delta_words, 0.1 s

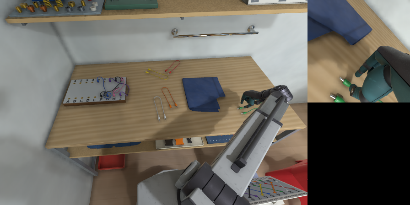R 562 731 533, 2 100 -6, -24 6 97, 5, tips 15 31 122, 16 64 123, 7 36 86, -8 32 79, -18 32 71. Base. Head -5 53. Camera 1606, 0 80 60, 100 0 0

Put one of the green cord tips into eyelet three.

R left 1 down 22 near 3 tipright 1t500500500i500500500m500500500r500500499l500500501 B500500500
